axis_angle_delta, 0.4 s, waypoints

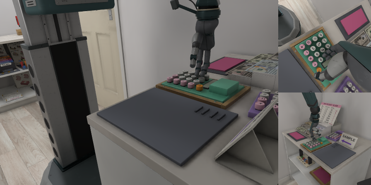R 553 159 854, 15 -58 -80, -19 78 -60, 56, tips 15 12 125, 22 83 126, 4 82 125. Camera 880 -347 1041, -70 59 -40, 67 74 -7

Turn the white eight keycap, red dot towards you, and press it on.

position: 1.1 1.9 -0.1; rotation: 0.00 0.00 1.00 36.3; gripper: 5.6; thumb: 0.0 0.0 0.0; index: 0.0 0.0 0.0; middle: 0.0 0.0 0.0
